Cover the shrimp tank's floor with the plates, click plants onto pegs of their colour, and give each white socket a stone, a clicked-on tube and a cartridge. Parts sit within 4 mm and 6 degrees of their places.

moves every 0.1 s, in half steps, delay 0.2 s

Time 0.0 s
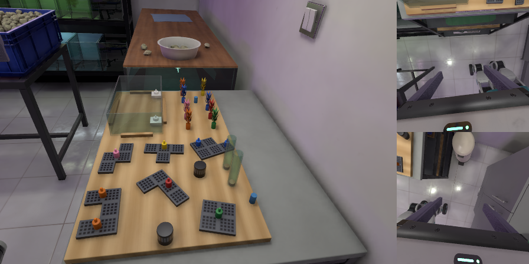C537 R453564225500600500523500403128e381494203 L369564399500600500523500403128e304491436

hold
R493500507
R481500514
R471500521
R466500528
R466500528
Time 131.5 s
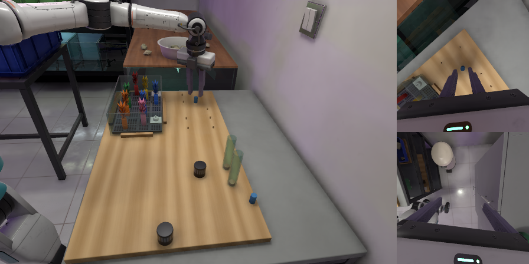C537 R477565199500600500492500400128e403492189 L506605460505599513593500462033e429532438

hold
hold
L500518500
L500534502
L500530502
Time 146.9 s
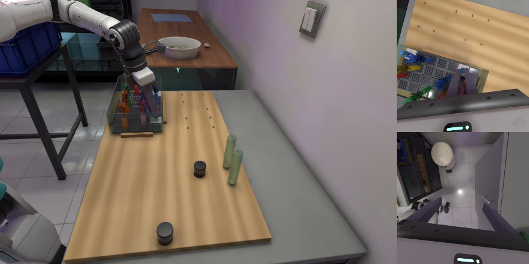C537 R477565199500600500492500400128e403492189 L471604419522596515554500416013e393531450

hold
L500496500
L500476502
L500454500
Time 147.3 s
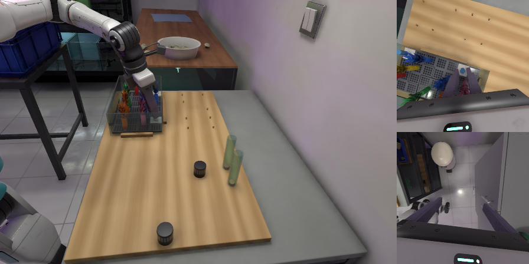C537 R477565199500600500492500400128e403492189 L471605419522597514554500416024e393531450

L500438500
L503432496
L518448483500496502500
L537466467500494502500
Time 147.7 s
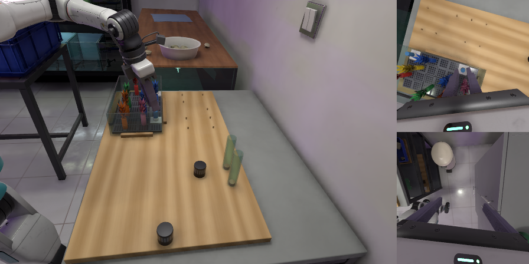C537 R477565199500600500492500400128e403492189 L471596419522596514554499416024e392531450

L559480451499490504500
Re498500500 L570486439499486504500e610480472
L575490434497484504500
L577486434497482504500
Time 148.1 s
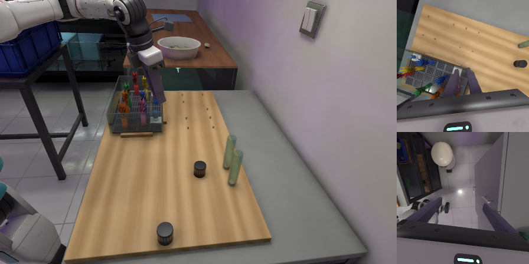C537 R477564200500600500492500400128e403492189 L479588413520597514558500419024e405530448

L575490434497482504500
L575488432496480501519
L575488432496480501500
L577488434495482503500e578482426
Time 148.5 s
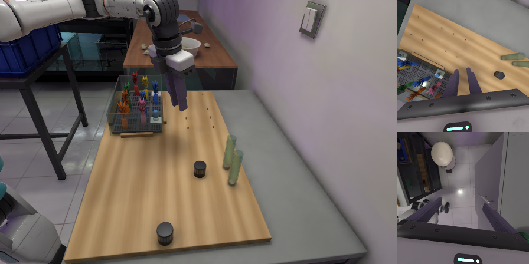C537 R477564199500600500492500400128e403492189 L496585398515598515568501427024e429525438

L577488434495482503500
L575488434496484501500
L567490440498486500500
L559492449498488500500
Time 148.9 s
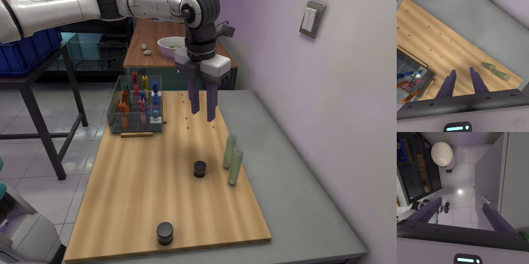C537 R477564199500600500492500400128e403492189 L513582384509599513579501438043e448522421

L552500458498492500500
L542510466498494498500
L527518479
L512522492
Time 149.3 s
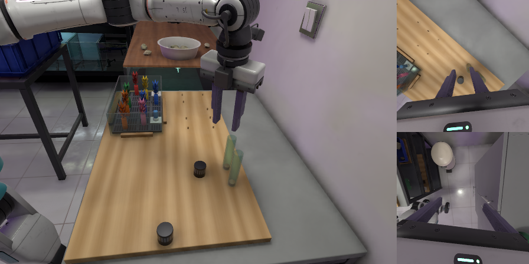C537 R477565199500600500492500400128e403492189 L526581372506599512584501446043e458521404

hold
L500504502
hold
L500500500
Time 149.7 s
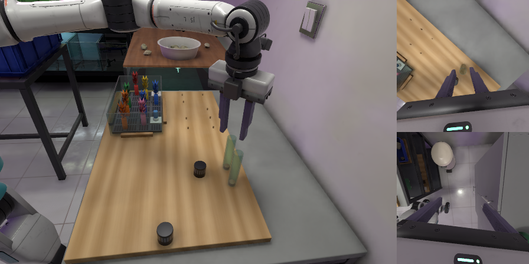C537 R477564200500600500492500400128e403492189 L529585369507599512585500447043e460523399

hold
hold
L500520500
L500540500
L500548502
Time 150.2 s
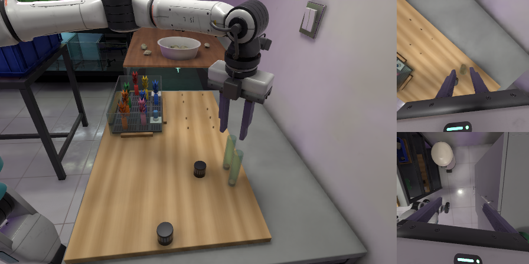C537 R477565199500600500492500400128e403492189 L529585369508599512585500447043e460523400

L502546500
L500532500
L500516500500500500460
L500508500500500500460
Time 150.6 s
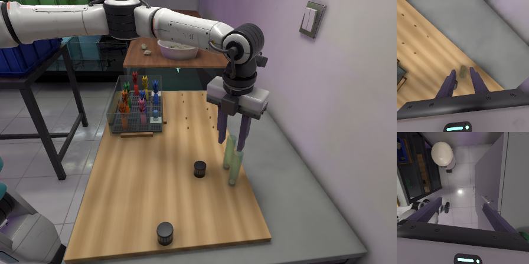C537 R477565199500600500492500400128e403492189 L529595369507599512585500447043e460527400

L500506500500500500460
hold
L500500500500500500469
hold
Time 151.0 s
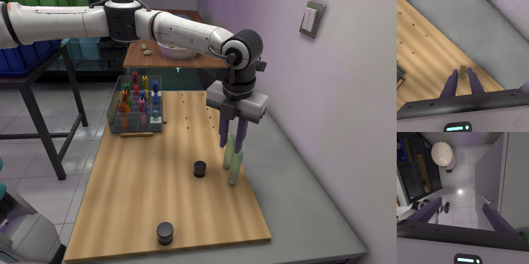C537 R477565199500600500492500400128e403492189 L529597369508599512585500447024e460528400

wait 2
L500482500
L498464502
L490448508
L479440520
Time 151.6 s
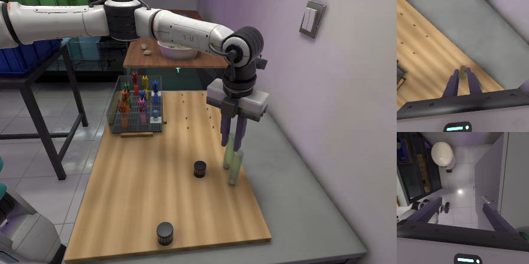C537 R477565200500600500492500400128e403492189 L530594369508599512585500447024e460528400

L457444540
L437456557
L427466565
L423472568
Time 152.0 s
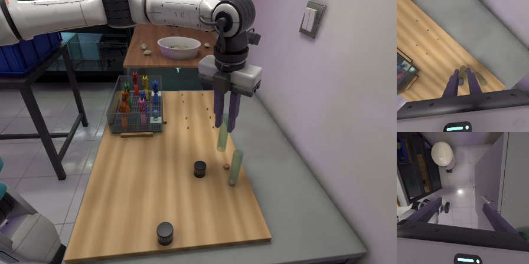C537 R477565199500600500492500400128e403492189 L523582375508599512585499447024e457523407

L423474568
L425476568
L425474568
L423474568
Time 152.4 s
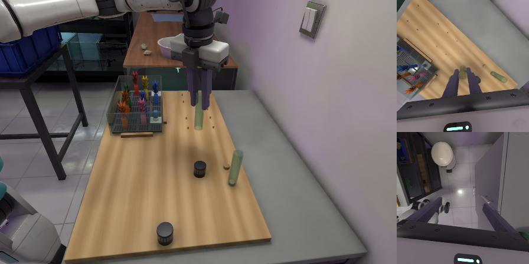C537 R477565199500600500492500400128e403492189 L506576390509599512585499447024e443521426

L423474568
L424476570
L425480568
L427486565
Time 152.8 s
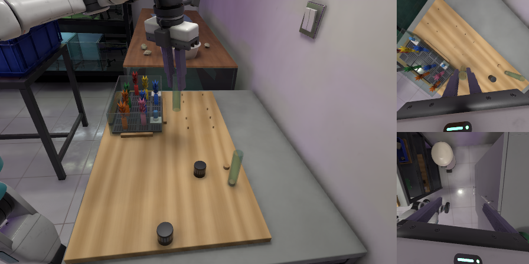C537 R477565199500600500492500400128e403492189 L489570405508599512585499447024e427522439

L439506557
L454528544
L472548525
L488556510
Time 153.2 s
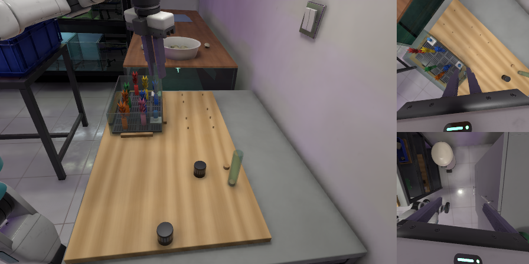C537 R477564200500600500492500400128e403492189 L474570418508599512585499447024e410526447

L495546503
L500532502
L500516500
hold
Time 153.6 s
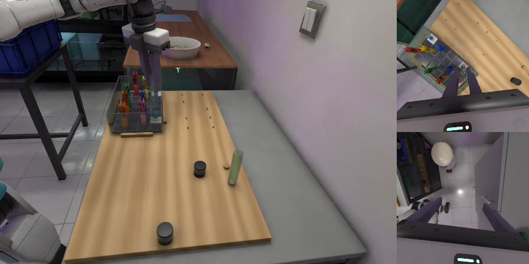C537 R477565199500600500492500400128e403492189 L472580420507599512585500447024e403529448

L500500500
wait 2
L500516500
L502532498
L502538500
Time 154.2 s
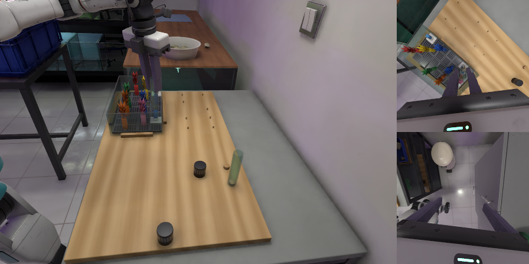C537 R477565199500600500492500400128e403492189 L472581420508599512585500447024e402529449

L500534500
L500526500
L500516500
L500508500
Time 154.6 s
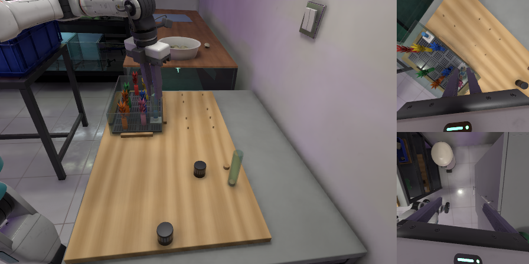C537 R477565200500600500492500400128e403492189 L472589420507599512585500447024e402530449

L500504500
hold
hold
hold
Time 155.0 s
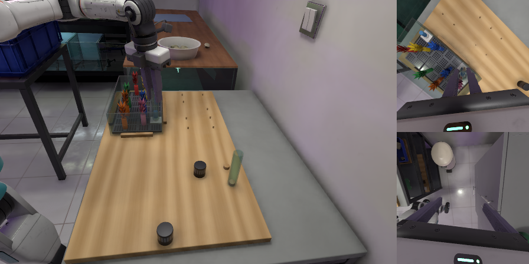C537 R477565199500600500492500400128e403492189 L472591420507599512585500447024e401530449

L500506500
L500514500
L500518500
L500520500
hold
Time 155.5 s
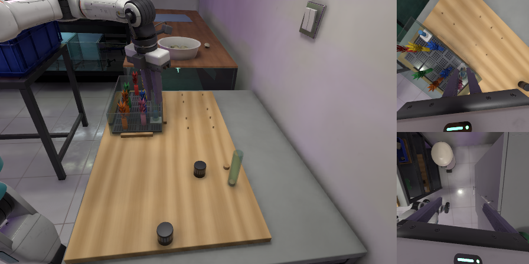C537 R477564199500600500492500400128e403492189 L472592420508599512585500447024e401530449

L500520500
hold
hold
L500526500
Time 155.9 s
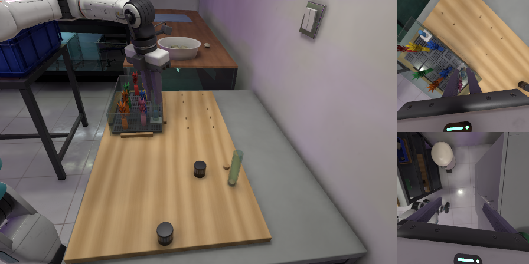C537 R477565199500600500492500400128e403492189 L472592420508599513585500447024e402530449

L500530500
L500530500
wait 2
L500514500
L500502500498500502510
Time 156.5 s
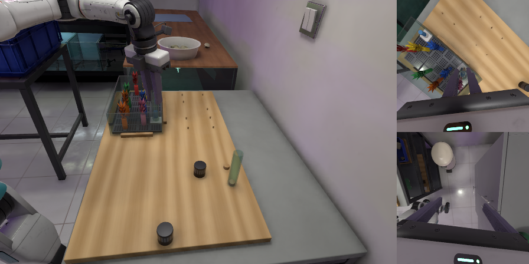C537 R477565199500600500492500400128e403492189 L472593420508599513585500447024e402530449

L500500500
L500500498
hold
hold
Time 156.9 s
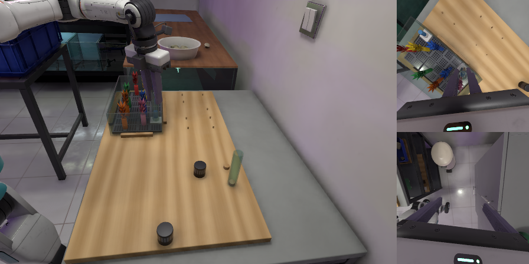C537 R477565200500600500492500400128e403493189 L472593420508599512585500447024e401530449

hold
L500496500
L500474500
L500450500500500500509
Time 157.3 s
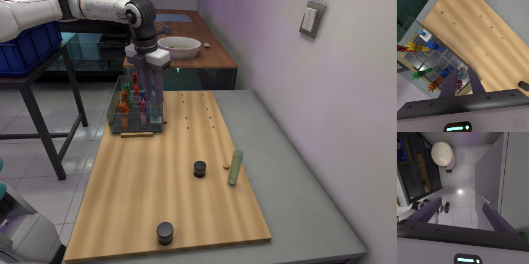C537 R477564199500600500492500400128e403492189 L472593420507599512585500447034e401530449

L503432496
L508426489
L529446469e548480485
L550472447e570472478
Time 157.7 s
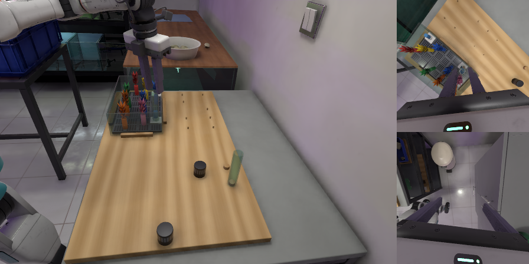C537 R477564200500600500492500400128e403492189 L472581420507599512585500447035e403529449

L564492429e584472468
L569502420e590480459
L572508419
L572508419
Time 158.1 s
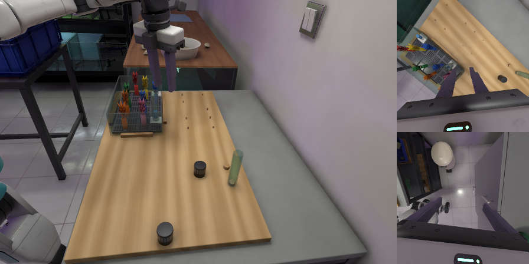C537 R477565199500600500492500400128e403493189 L484575407507599512585500447043e417524444

L572508417
L572508417
L572508419
L574506419
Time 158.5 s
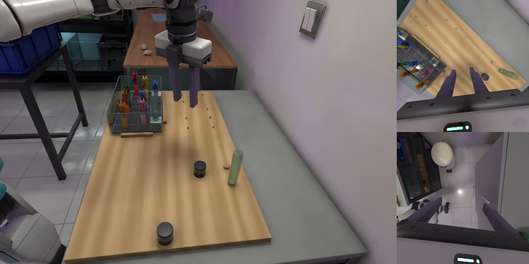C537 R477564199500600500492500400128e403492189 L500577389506599512585501447043e437521432

L574506419
L571506421
L568506426
L563508431
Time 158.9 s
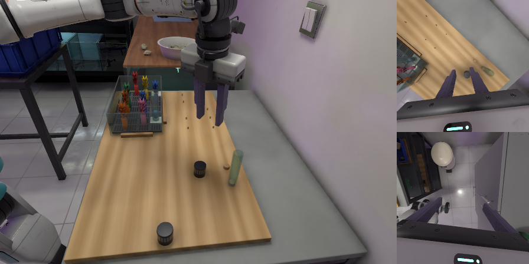C537 R477564199500600500492500400128e403492189 L516578371506599512585501447043e453520414

L555512440
L545516452
L528522473
L514526491
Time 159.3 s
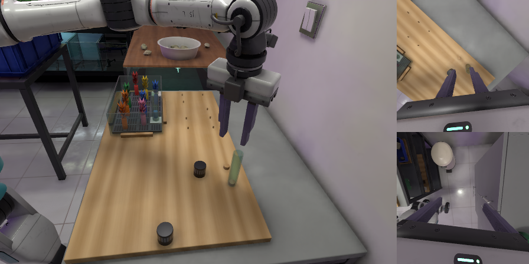C537 R477565199500600500492500400128e403492189 L529580357506599512585501447043e462521393

L504518499
hold
L500500500
hold
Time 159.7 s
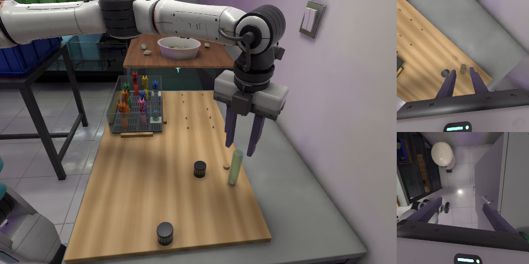C537 R477564200500600500492500400128e403492189 L531585354507599512585500447043e464523387

hold
L500520500
L500540498
L500550500
L500546500
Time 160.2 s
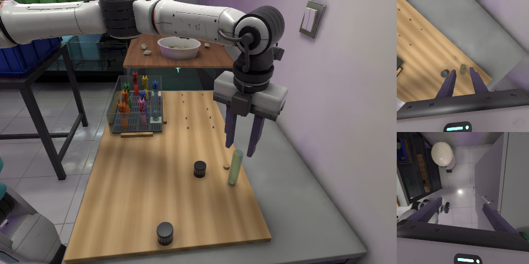C537 R477564199500600500492500400128e403493189 L532586354507599512585500447043e464524387

L500532500
L502516500500500500460
L500508500500500500460
L500506500500500500460
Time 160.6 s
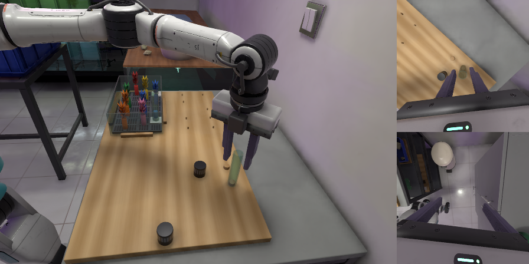C537 R477565200500600500492500400128e403493189 L532595354507599512585500447043e464528388

L500502500
L500500500500500500460
L500500500500500500476
hold
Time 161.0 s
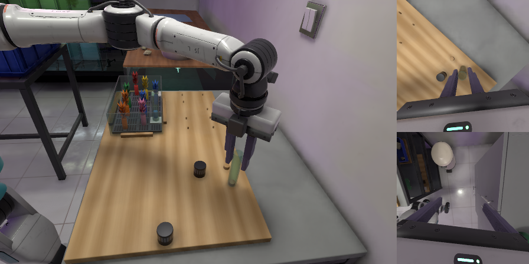C537 R477564200500600500492500400128e403493189 L532597354507599512585500447024e464529387

hold
L500480500
L498460502
L492444511
L485436525
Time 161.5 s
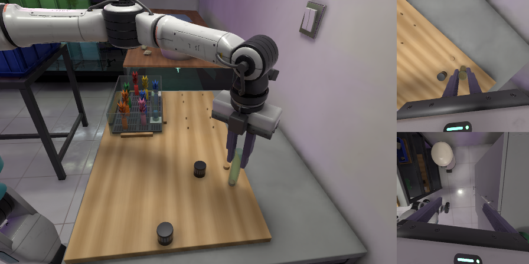C537 R477565200500600500492500400128e403493189 L532594354507599512585500447024e464528387

L471444553
L458458577
L449472590
L446480593e452490594
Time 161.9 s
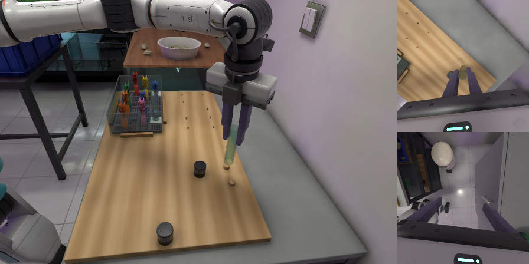C537 R477565199500600500492500400128e403493189 L527582363508599512585500447024e462522395

L446484595e447490587
L445486597
L445486597
L446484595
